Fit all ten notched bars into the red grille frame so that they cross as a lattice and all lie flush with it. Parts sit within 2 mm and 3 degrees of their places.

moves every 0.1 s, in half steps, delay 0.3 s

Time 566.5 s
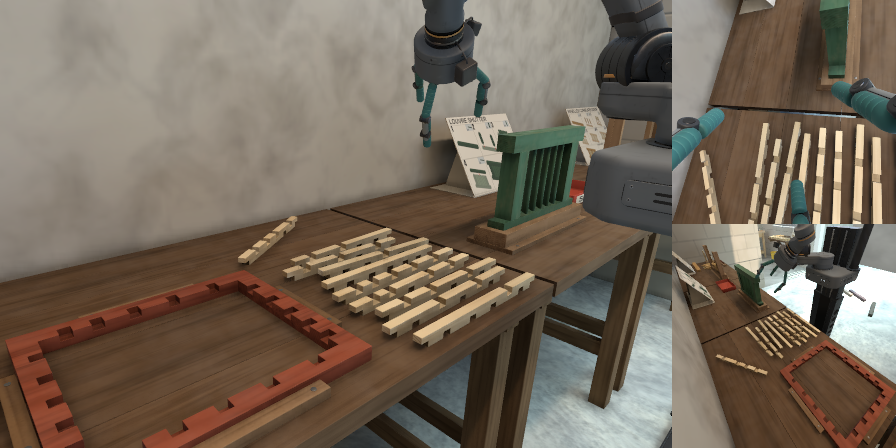C518 R555520485518574565598484490128e589430438

hold
B500503500
B500511500
B500522500
B500534500
B500544500
B500552500
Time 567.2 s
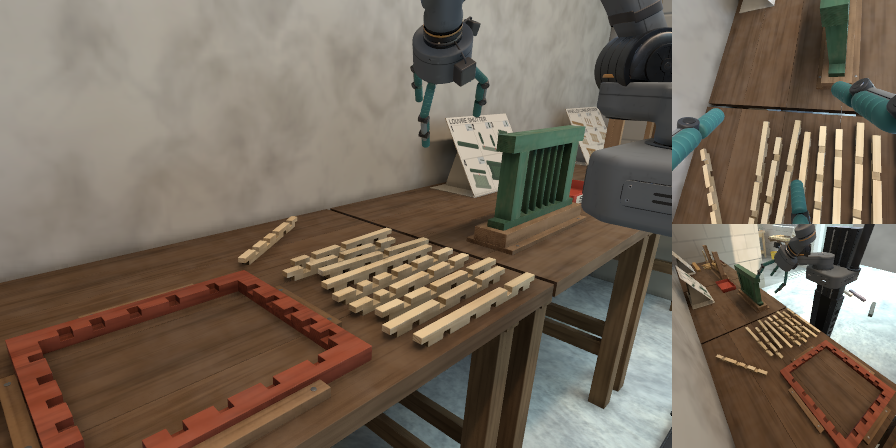C518 R553520484518574564598485490128e588430437

B500559500
B500564500
B500566500
B500566501
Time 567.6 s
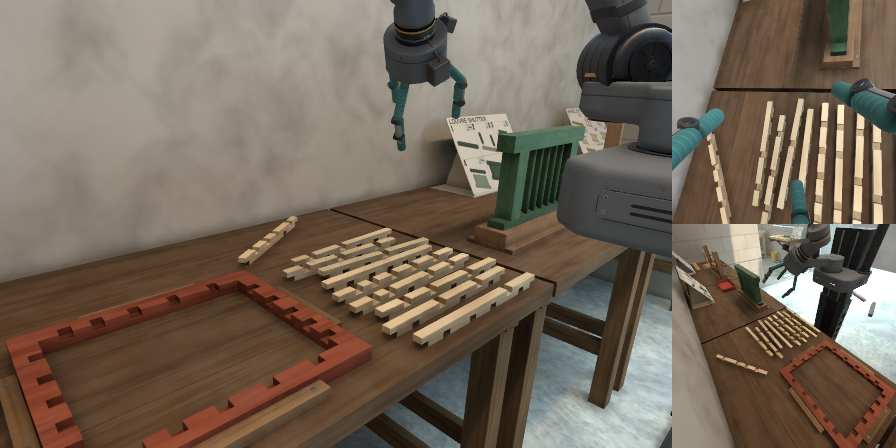C518 R538520470518574565598485490128e575430425

B500565501
B500563500
B500558500
B500550500
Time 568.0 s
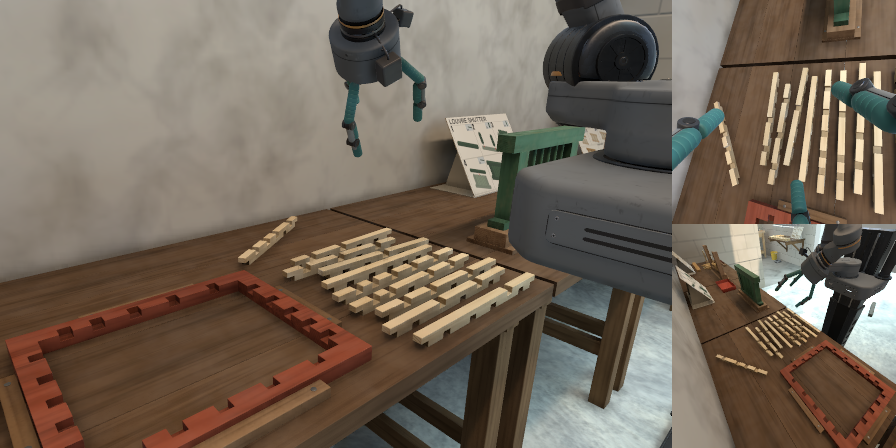C518 R516520451518574565598484490128e554430407

B500542500
B500532500
B500522500
B500510500
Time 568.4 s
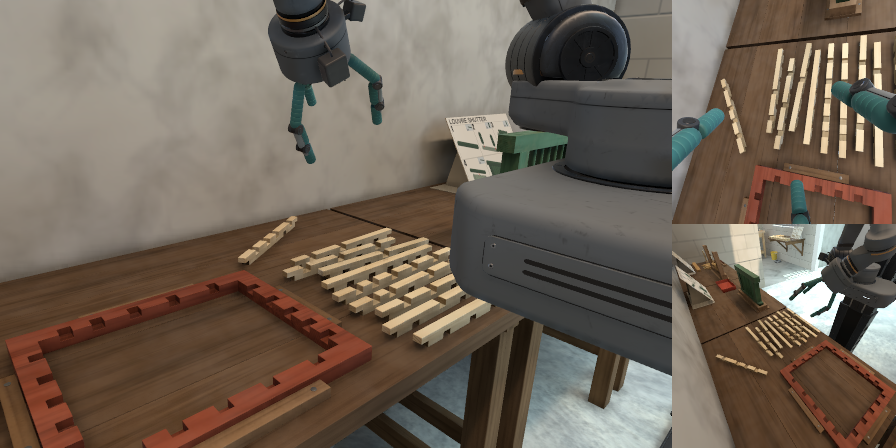C518 R498520435518574565598484490128e535430390

hold
hold
R506504505502504504460 B500501500
R508508506506510508460
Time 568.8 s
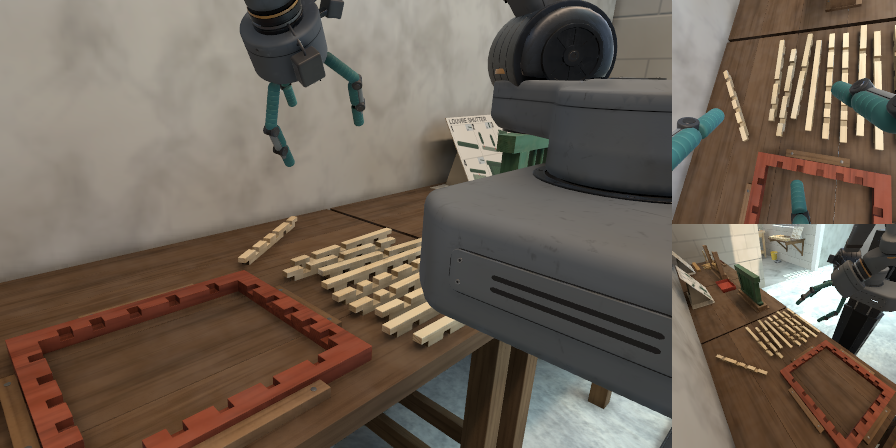C518 R492520429518574565598484490128e527430383

R517514514511518515460
R528520523515526523460
R543528536518536531460
R549536541520542538460
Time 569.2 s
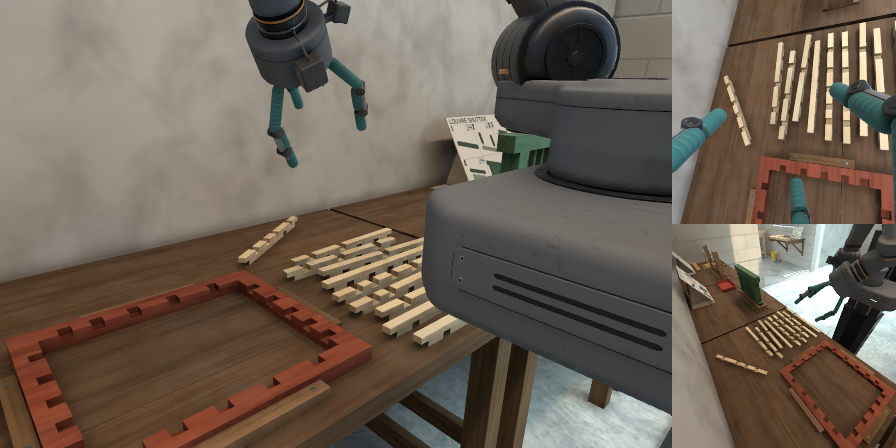C518 R494521431519573566598489485121e527430383

R552540546518546544460
R559542552517550548460
R562544554514550548460
R562544554510550547460
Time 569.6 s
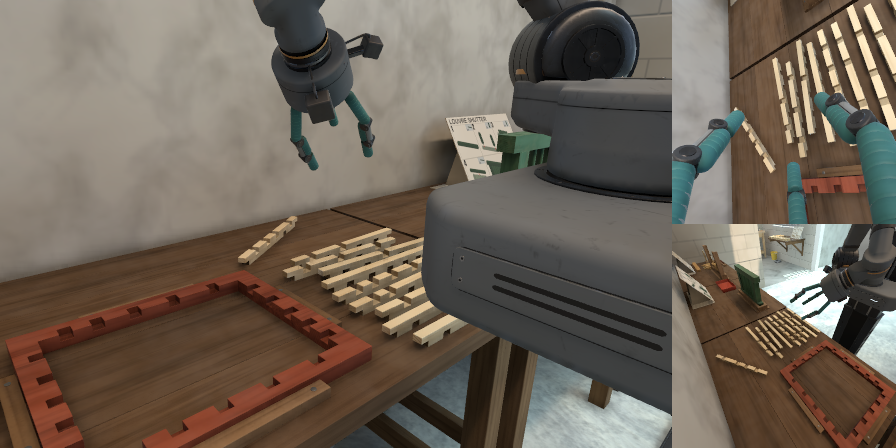C518 R503527439521568571589516458086e527433385

R559542554504552548468
R556540555501554548500
R554536553497552544500
R548534548495548540500
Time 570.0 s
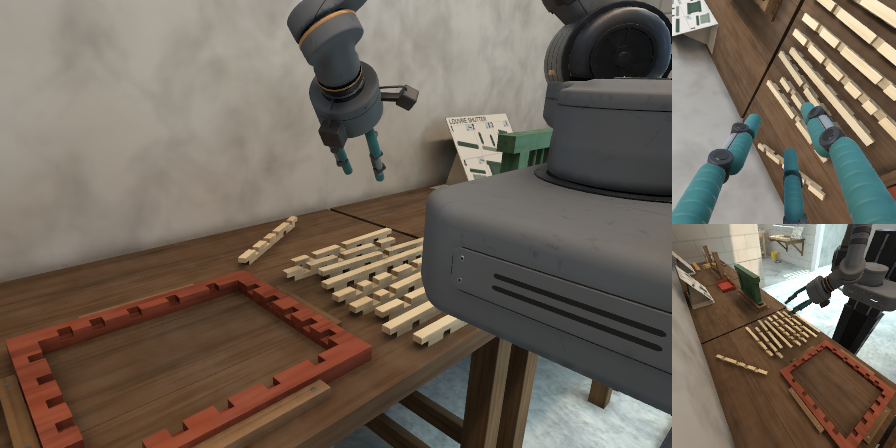C518 R516537451524568569556548433050e531437391

R540528539494542532500
R530520530494534526500e535508529
R519512521496522517500
R513506513497514510500
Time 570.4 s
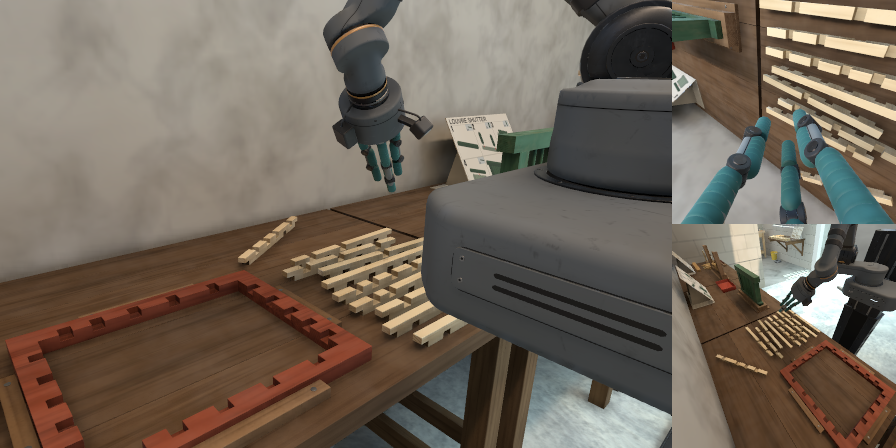C518 R527545462525577558511558419031e539440401

hold
R499502502
hold
hold
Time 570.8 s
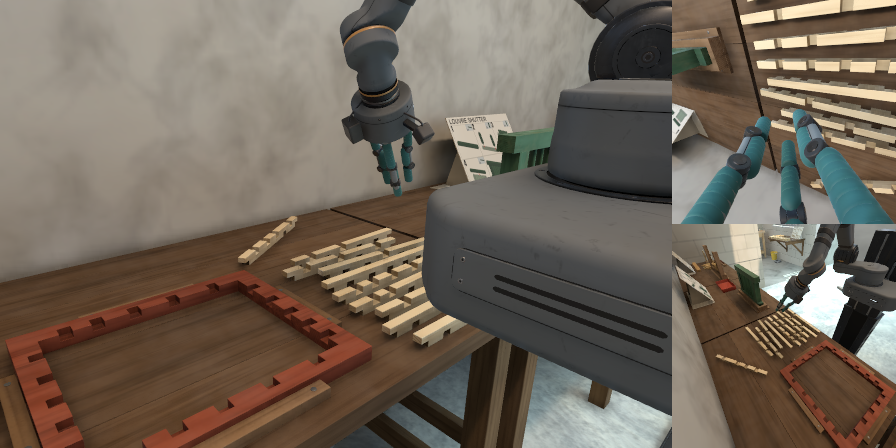C518 R531547466525582552491555417031e544442406

hold
hold
R499500502502500501500
R498500506502502504500
R492502516502502507500
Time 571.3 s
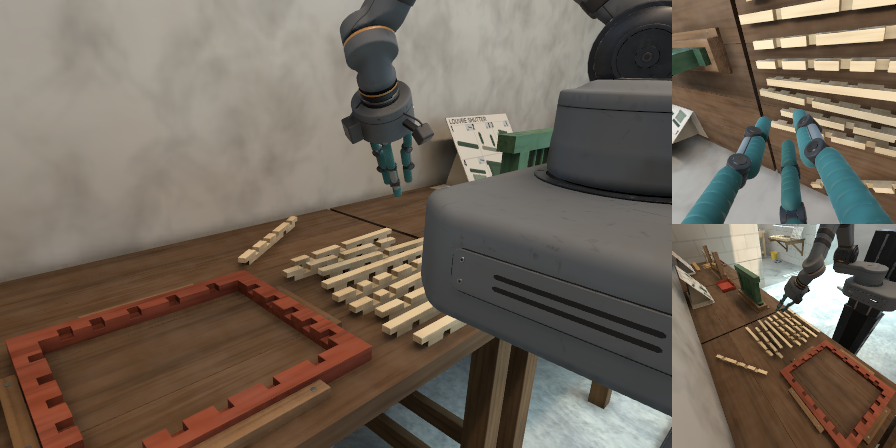C518 R531547466525582552491555417031e544442406

R484504528505504512500
R476506538507504519500e503504515
R470508545506506524500e501504524
R466508553507508529500e507510526
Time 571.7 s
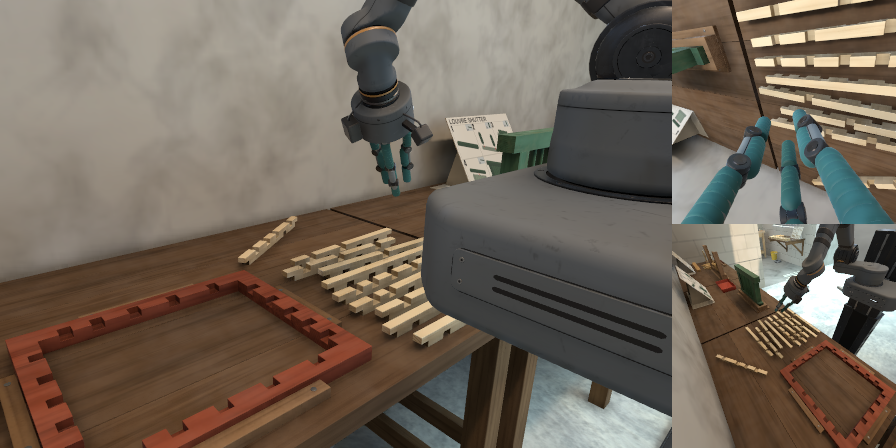C518 R530548467523582552489556418031e545442407

R463510560506508534500e511514530
R461510562505510538500e510512535
R460510563502510541500e517514535
R460512560500510544500e520516538
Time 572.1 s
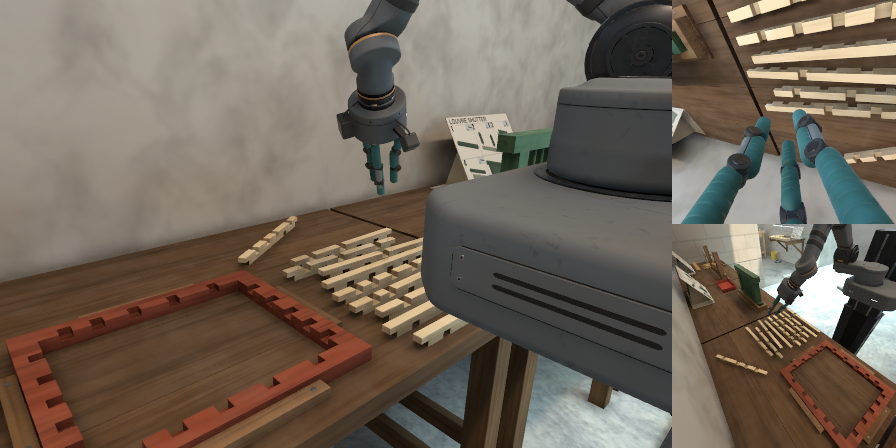C518 R524549477512582556475557421031e545444412

R469514555494512545500e525518542
R476516548488514545500e525518545
R482518540484514544500e531522544
R490524528477514543500
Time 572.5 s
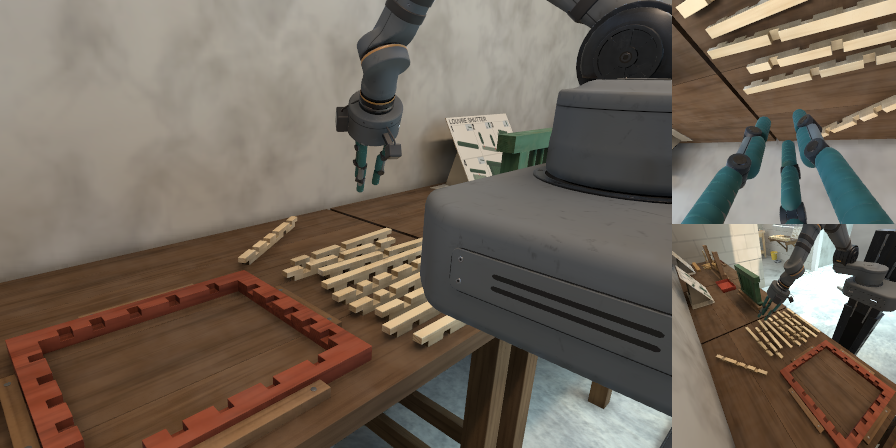C518 R516552491493582557454548425031e548447420

R494524516469510540500e538528548
R487524500465502536500
R480524483462494530500
R481518473463490526500
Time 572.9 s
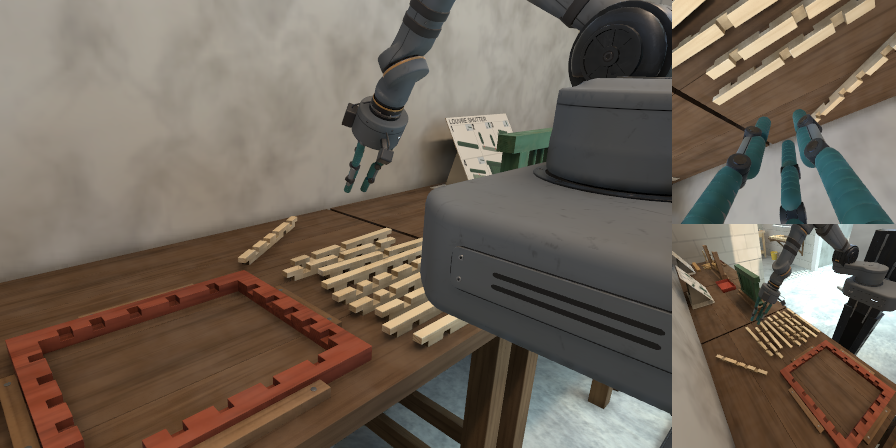C518 R511556499473583548434521427031e553451429

R494516461461488522500
R510514451459490518500
R525510445458490512500
R533506442460490508500
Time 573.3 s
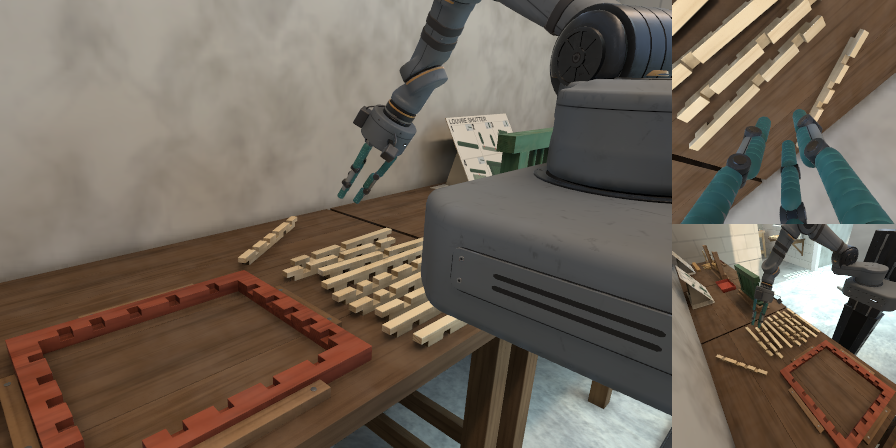C518 R508561497453585525435486425031e557456440

R541504438461490504500
R547502438462490499500e516524521
R550500440464492499500e513520519
R549500445467492496500e511520515
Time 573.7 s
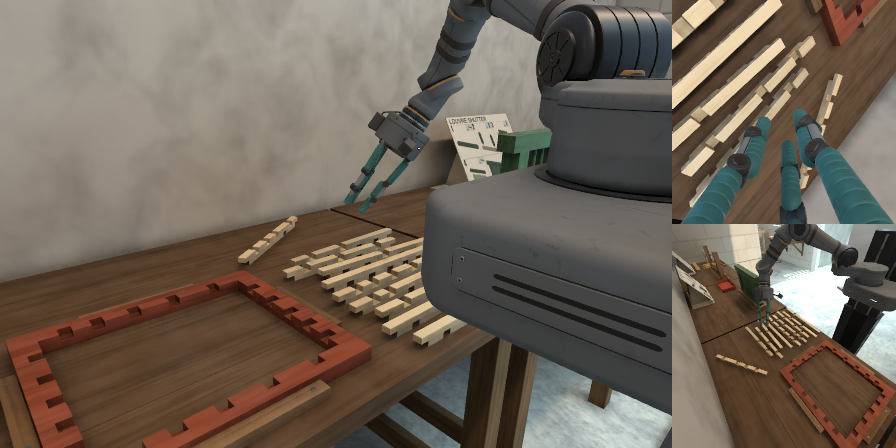C518 R512564485444583495443458430031e563462446

R548498449471492494500e512518510
R546496455475494495500e511516509
R542494462480494496500
R533496470484496494500
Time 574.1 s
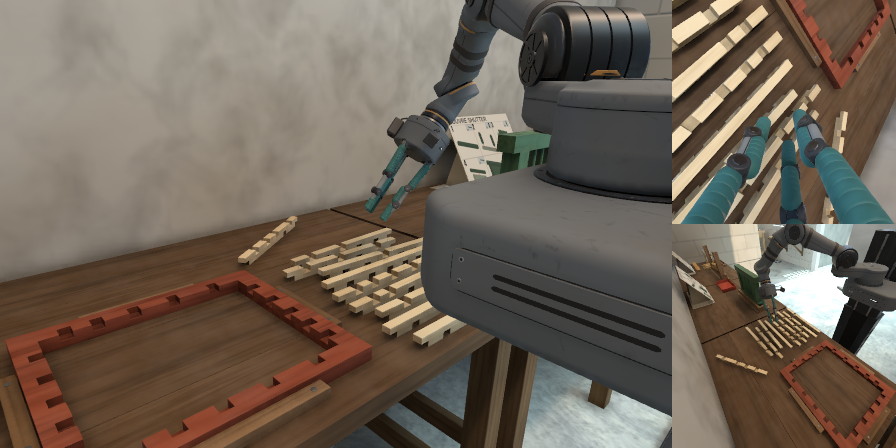C518 R523564473446579471446441440031e566466450

R522498480488496495500
R513498487
R504498495497498500500
hold
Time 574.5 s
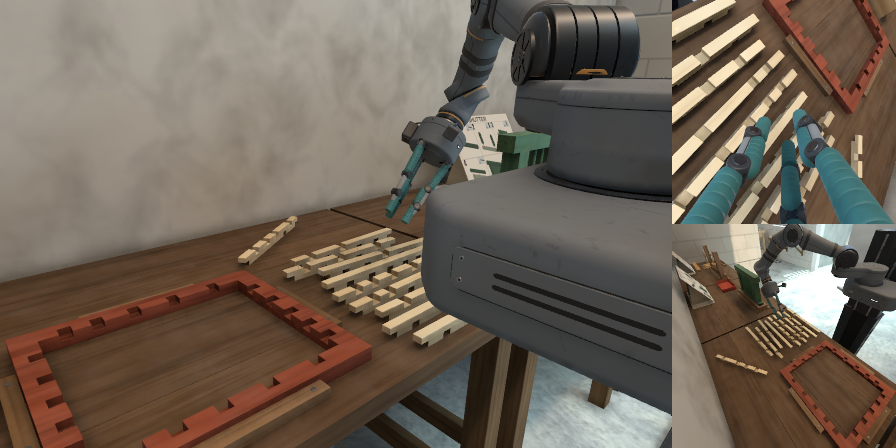C518 R532563464450575457446434447031e569469451

hold
hold
R500510500
R500524503
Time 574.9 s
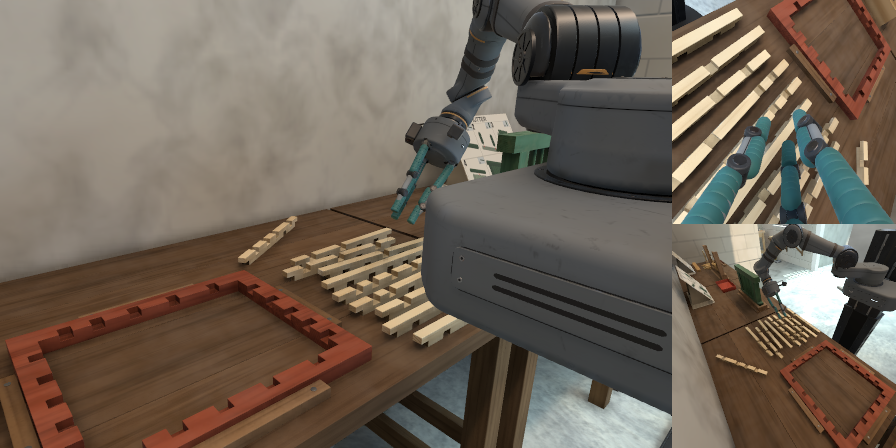C518 R534562463451574454446433449031e570469451

R501546506
R502564507
R502574507
R502572504
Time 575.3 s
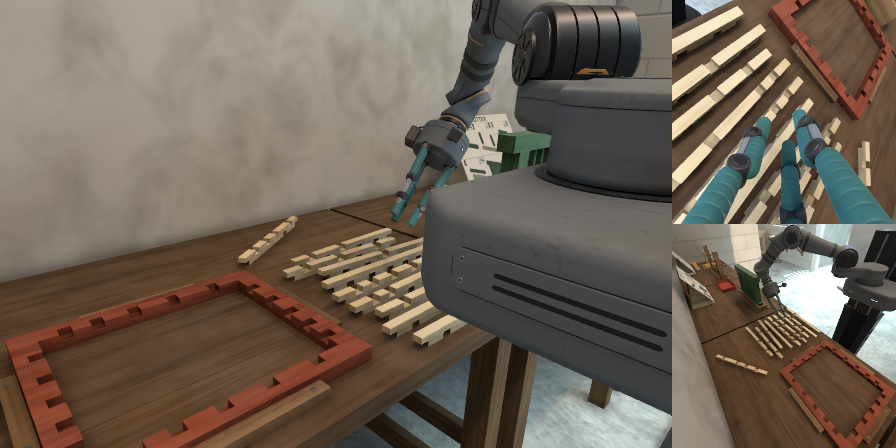C518 R534565463451574454446433449031e569472452

R502554504501500498500
R501532506
R500514503
hold
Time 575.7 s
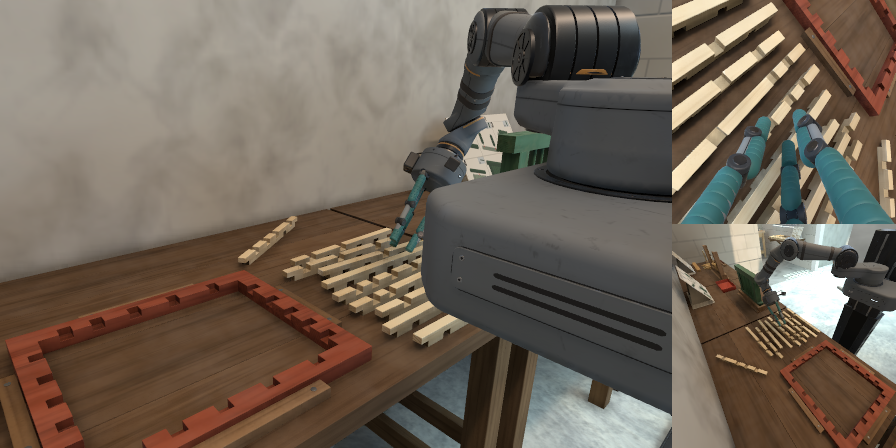C518 R534579464451574453447432449031e570485455

R502500501
hold
R502502501
R500516503
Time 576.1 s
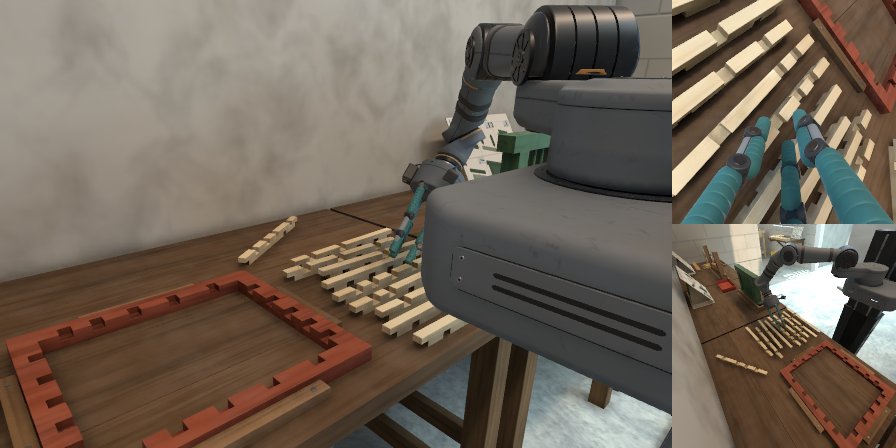C518 R534584464452574454446433449031e570489456

R502530504
R502534501
R502528501
R500518500
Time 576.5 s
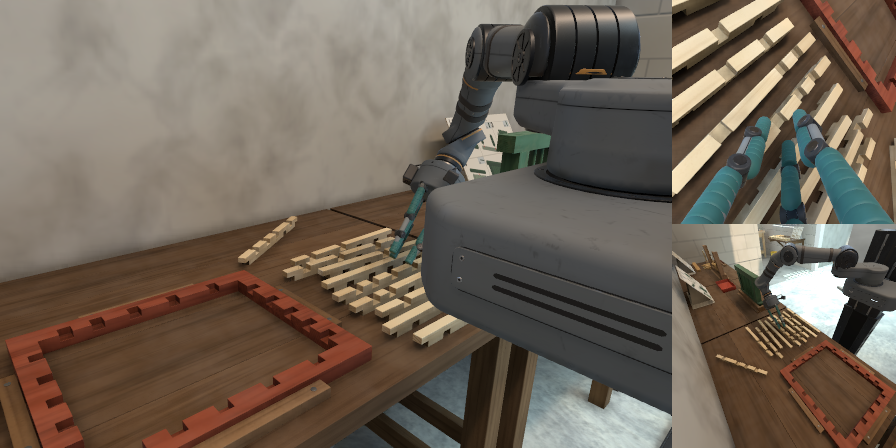C518 R534585465452574454446433449031e570490456

R499510502
hold
R500502500
R500502500501500498489
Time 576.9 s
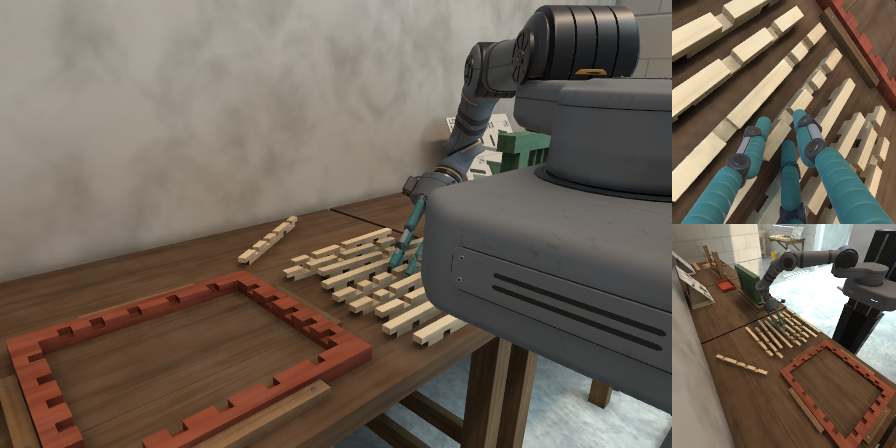C518 R535591465452574454446433449031e570496456

hold
R500500500
hold
hold
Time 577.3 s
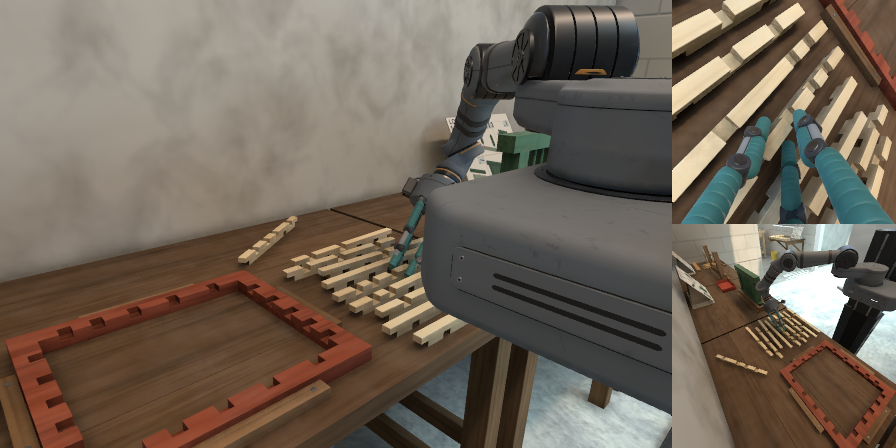C518 R534592465452575454446433448031e570496456

hold
R500488500500500500487
R500476500
R500462500
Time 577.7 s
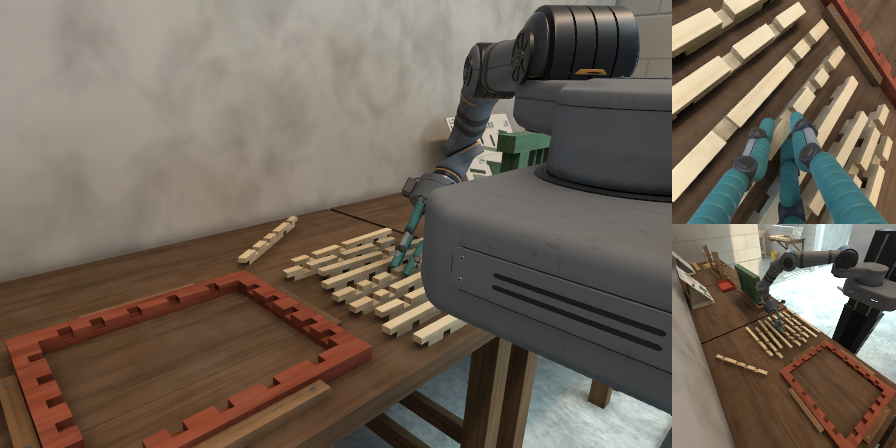C518 R534592465452575454446434448022e570496456

R500452497
R494454492
R486462483
R472470468
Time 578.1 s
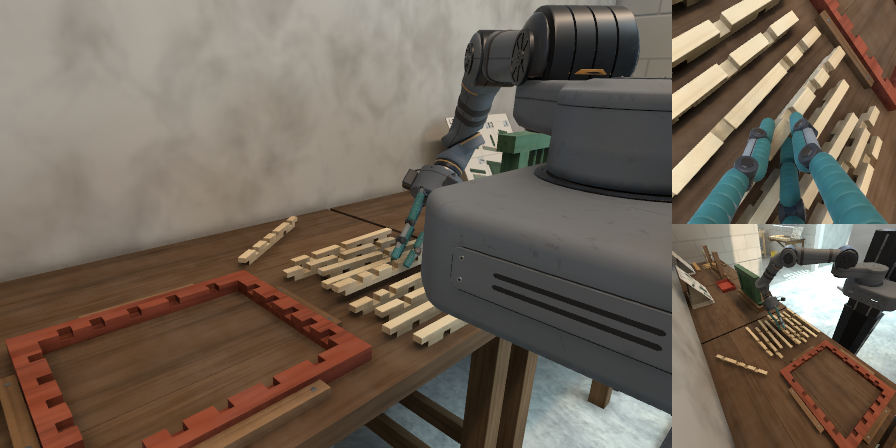C518 R534586465452575455446434448021e570491456

R459476455
R445480435499500502500
R432484422
R421492411
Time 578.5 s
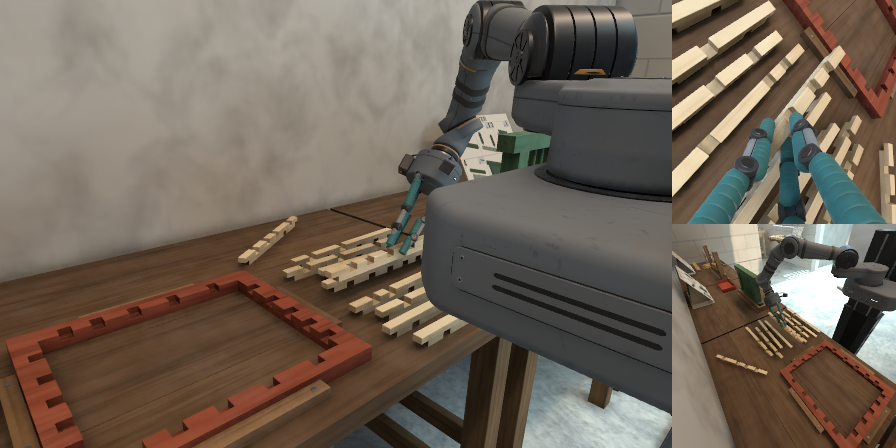C518 R530578460452575455446434448021e567480455

R415496403498502499500
R413498398
R414498400
R412498400499500502500
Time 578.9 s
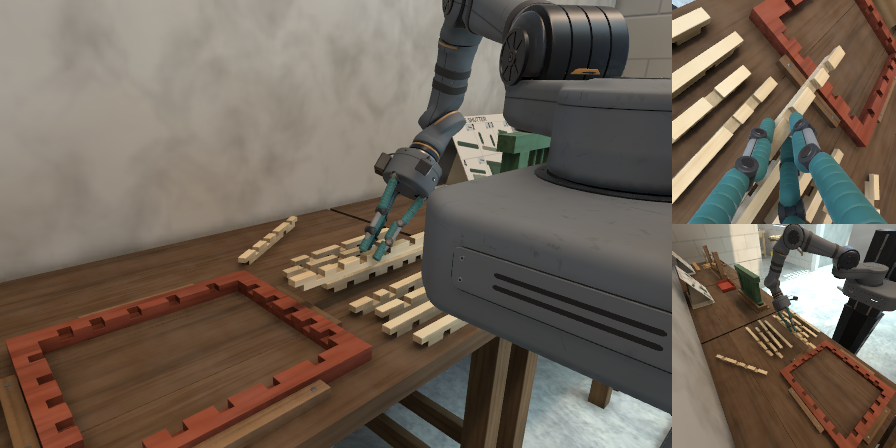C518 R515576443452575455446434448021e557469451

R412498400
R412498400
R413500401
R413502401499502502500
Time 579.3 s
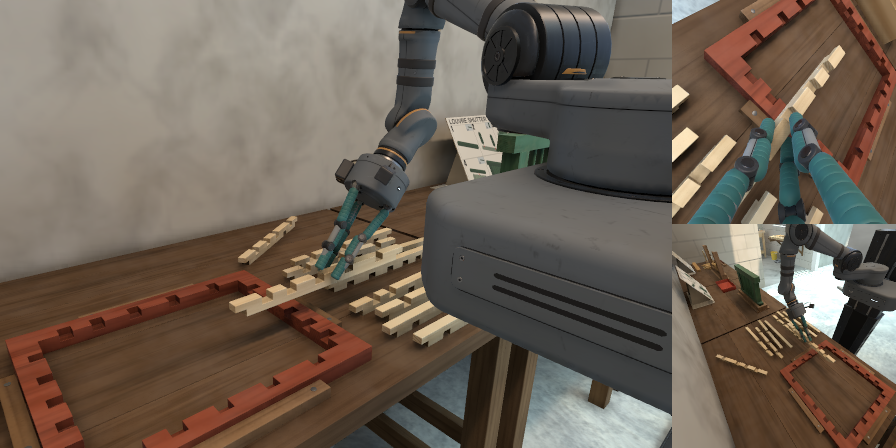C518 R496576421452575455445434449021e539462445

R412502403
R417506409
R424510416
R437514432502502501500
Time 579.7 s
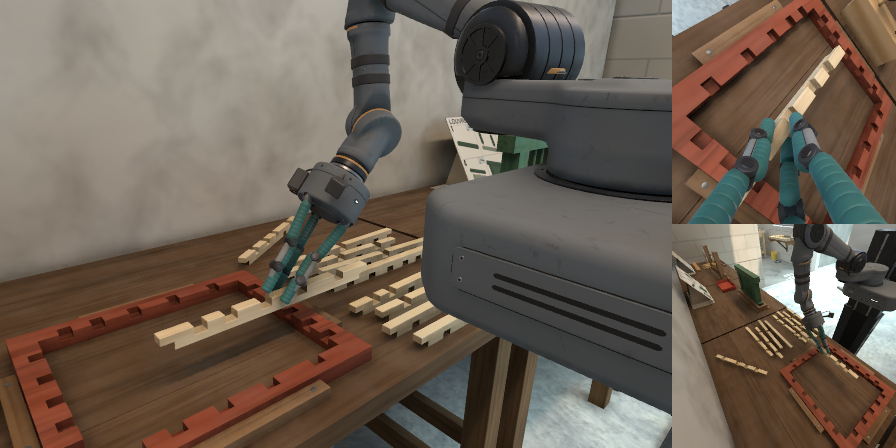C518 R478576400452575455444434450021e517461436

R450518448
R467520465
R478520479
R489518491
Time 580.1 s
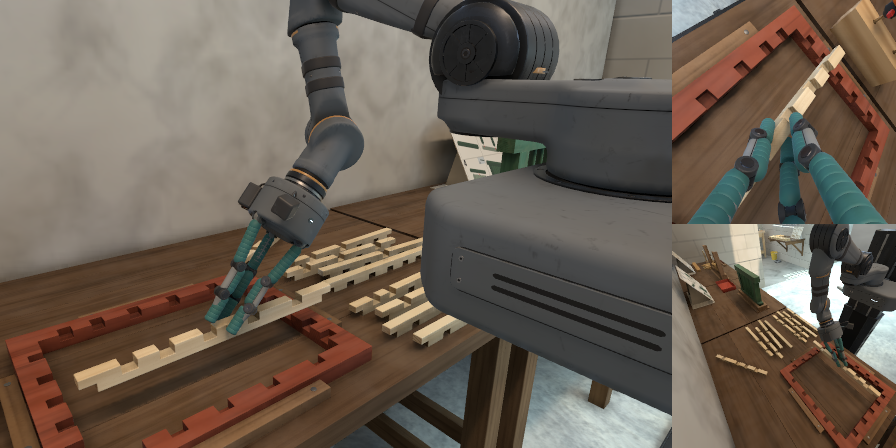C518 R463578383452576456444435449021e496463422

R497514497
hold
R500502503
hold
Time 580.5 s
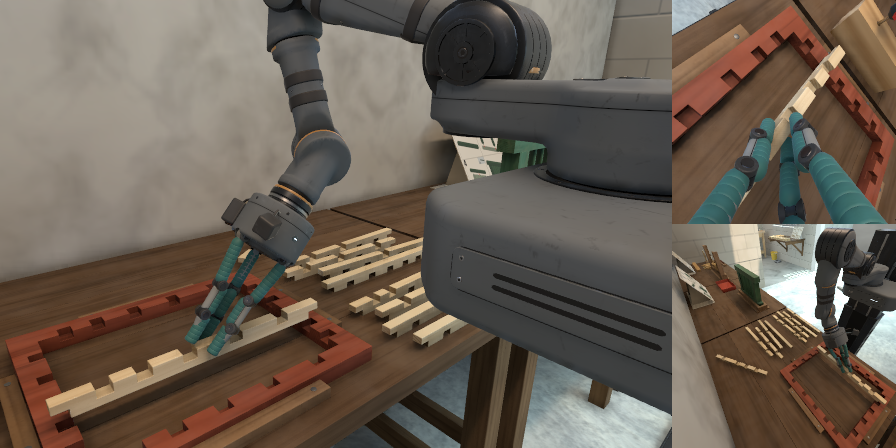C518 R459583379451575456444434450021e488468418

R500500500
hold
hold
hold
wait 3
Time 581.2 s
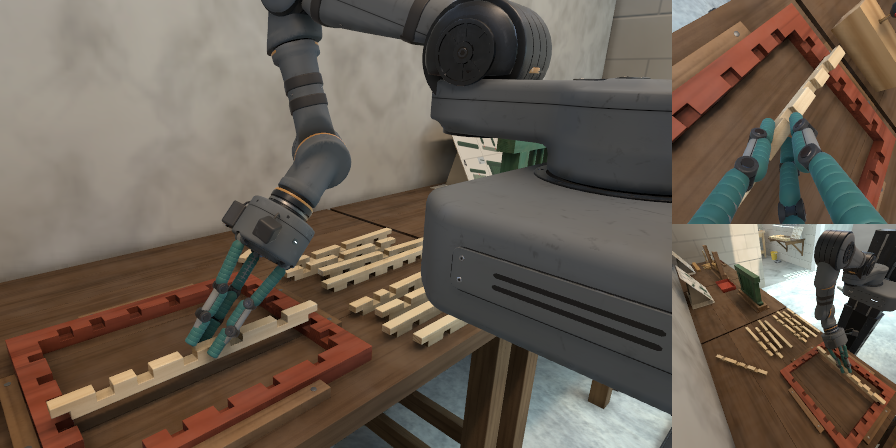C518 R459583379451575456444434450021e488469419

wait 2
R502504504497500500500
R502508507
R502508507
R502504504500498500500
R500504500
R500508500500500500500
R500510500
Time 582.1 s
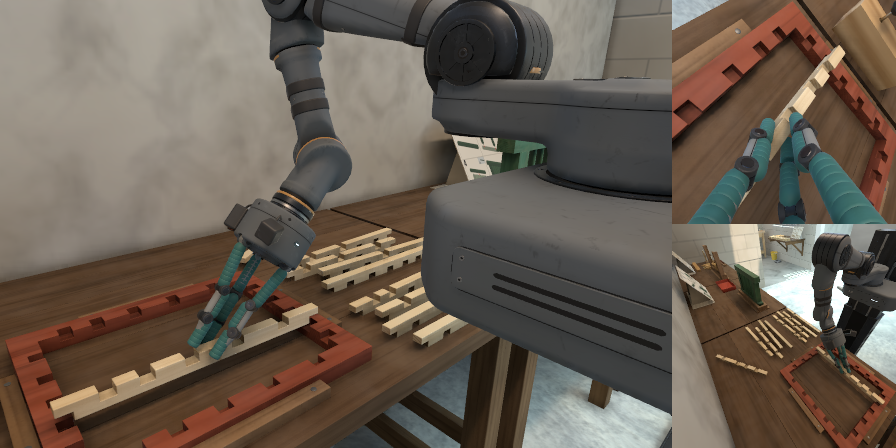C518 R459585380451575455444433451021e489471420

R500508503
R499506502
R498506499
R498508499
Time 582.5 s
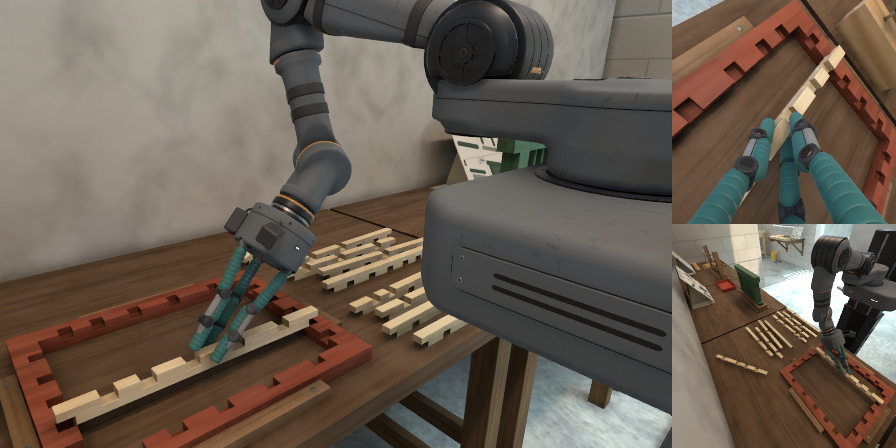C518 R460586380451575455445433450021e489473421

R498510499
R500512500
hold
R499504502
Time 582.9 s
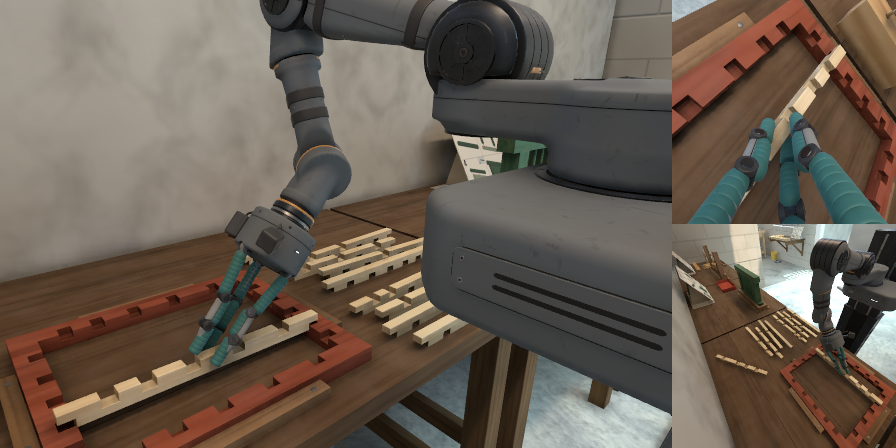C518 R459588380451574455445433450021e488474421

R501504498
R503504497
R501506498
R501510498
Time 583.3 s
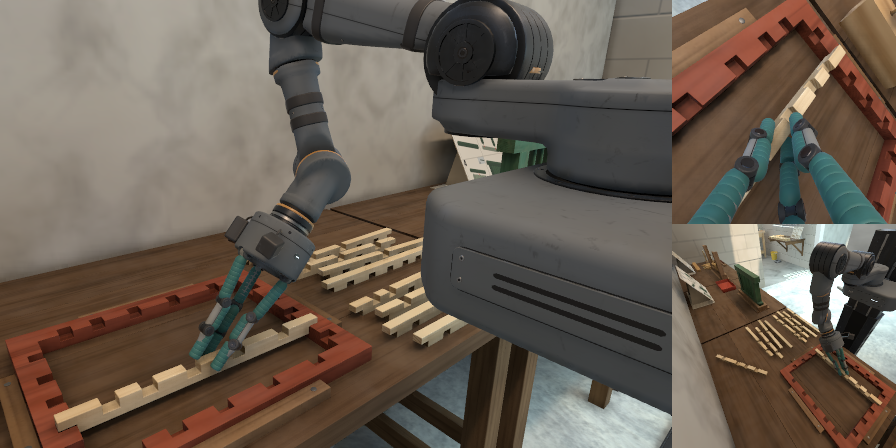C518 R459589380451575455444433450021e488476421

R500512500
R501512498
hold
hold
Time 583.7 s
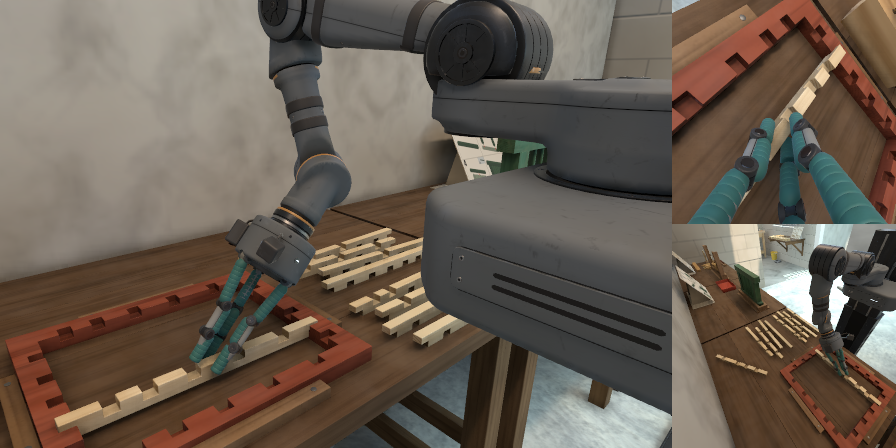C518 R459591380451574455445433450021e488478422

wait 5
R500500500500500500500
hold
hold
hold
R500500500500500500510
hold
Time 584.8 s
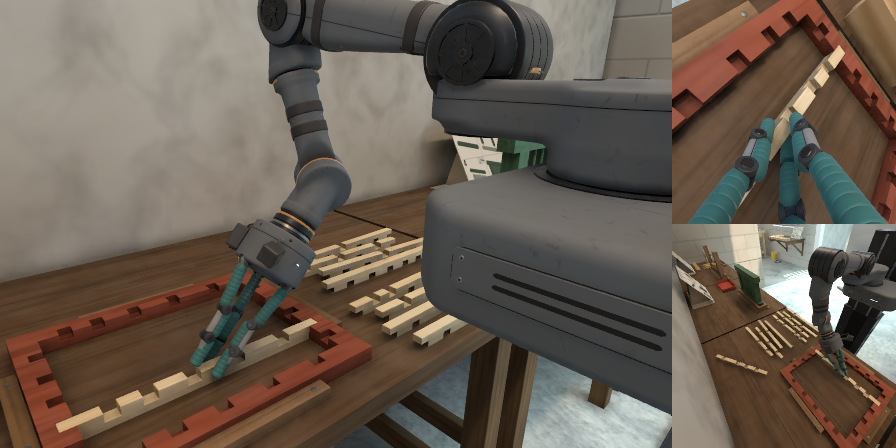C518 R459592380451575455445433450021e488479422

hold
hold
hold
hold
R500490500
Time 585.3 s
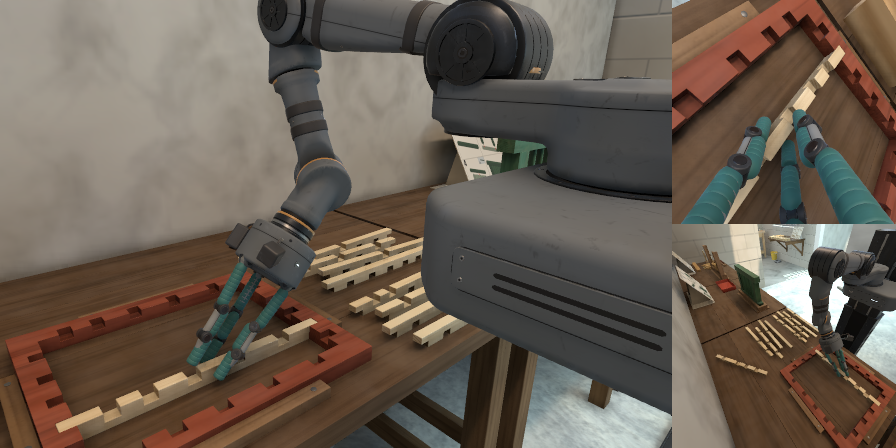C518 R459592380451575455445433450031e487479422

R500480500
R501466498498500499500
R502454501
R501454508498504499500
R499462520498510499500
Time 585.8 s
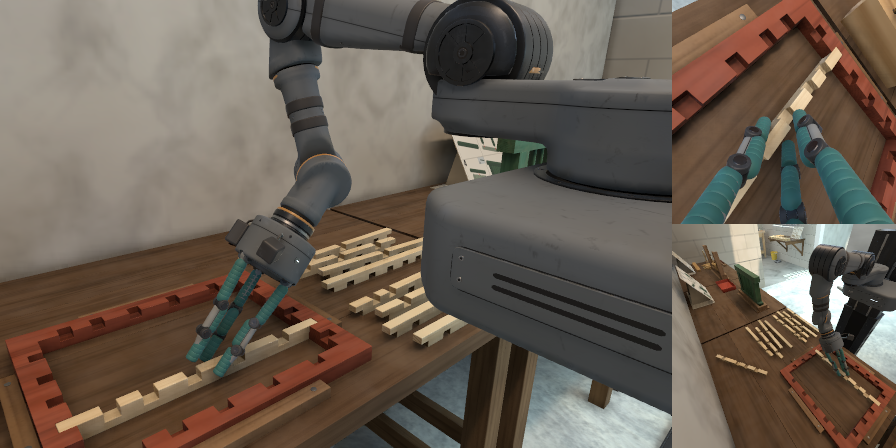C518 R459590380451575455445433450031e488477421

R499470538496520499500
R501476558494532498500
R500482581493544496500
R499488598490552497500
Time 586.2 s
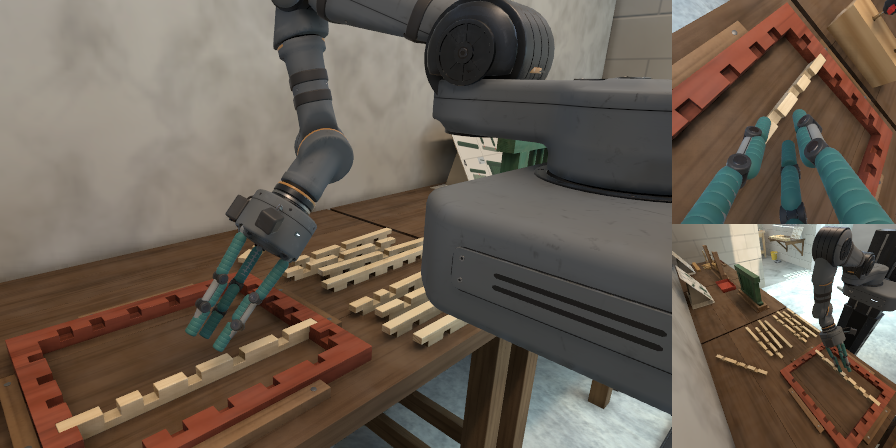C518 R459581382450575456442434452031e491467420

R500494615487560497500
R500498625487566497500
R502500629487568500500
R503500628489568501500
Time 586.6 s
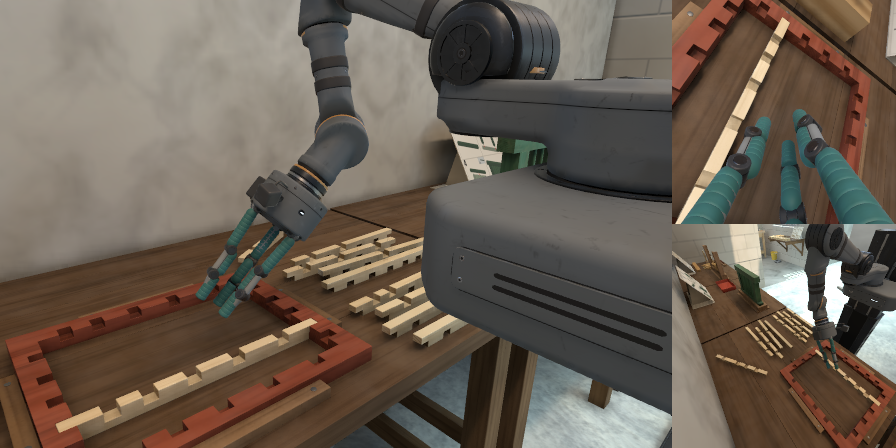C518 R460577399440574469430433476031e500463427

R503502628489568501500
R503502628487568503500
R503502628486570504500
R503500628488570505500
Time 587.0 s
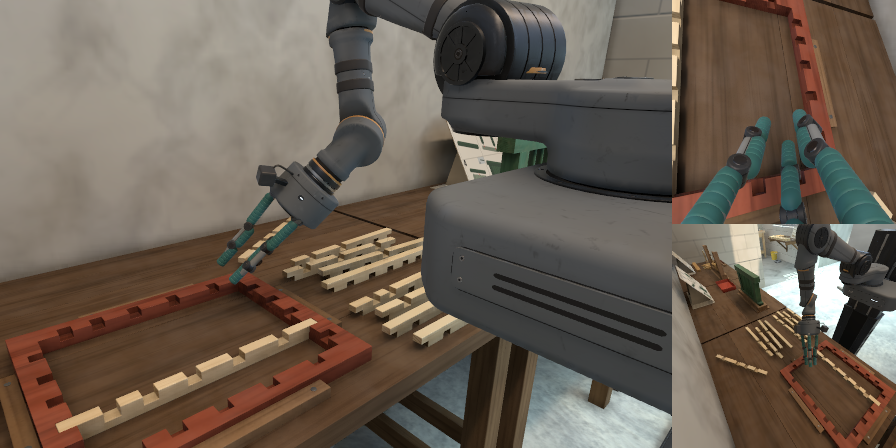C518 R460576426432573494428434519031e510463433

R504500626491568505500
R504500626492568506500
R504502626491570508500
R503502625492570509500
